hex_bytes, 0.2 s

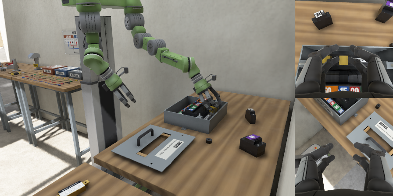R -98 333 959, 55 82 12, 22 0 -98, 51, tips 19 -34 147, 18 34 147, -18 34 147, -18 -34 147. L 330 400 1021, 50 79 -36, -58 0 -82, 26, tips 18 21 147, 18 -21 147, -18 -18 145, -18 18 145. Base. Camera 485, -1 32 95, 100 4 0

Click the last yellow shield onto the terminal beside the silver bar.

800800800800800800979800800800800800800800800800800800800800800800800800800CB98008008008008008008007F081080080D807800800800
